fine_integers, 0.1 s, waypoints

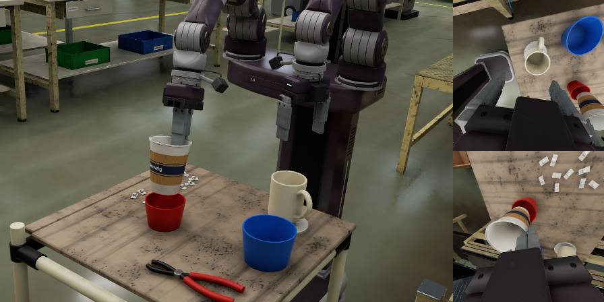R 636 21 943, 28 12 -95, -94 -15 -30, 5. L 474 228 983, 0 0 -100, 94 -35 0, 94. Camera 1551 731 1407, -78 -50 -38, -56 82 8
63583,2149,94314,-21847,18343,-2013,493,47415,22816,98303,-25792,-17891,-40,9400

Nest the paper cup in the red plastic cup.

63583,2142,92314,-21827,18312,-2044,582,47385,22776,98320,-25840,-17818,30,9400
